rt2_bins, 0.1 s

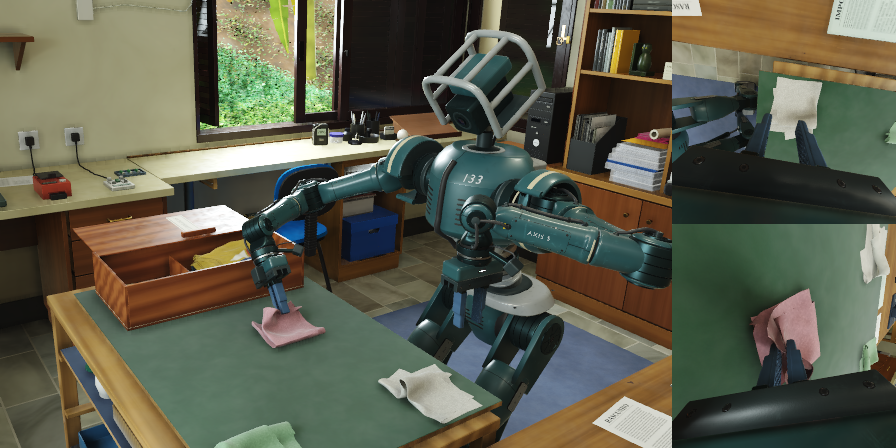R 488 -163 50, 1 62 -79, -1 79 62, 9. L 352 298 193, -1 0 -100, 100 -8 -1, 34. Base. Camera 1230 1089 764, -55 -77 -32, -82 57 3

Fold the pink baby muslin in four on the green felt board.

0 128 128 128 128 128 128 180 128 128 128 128 128 128 177 128 128 128
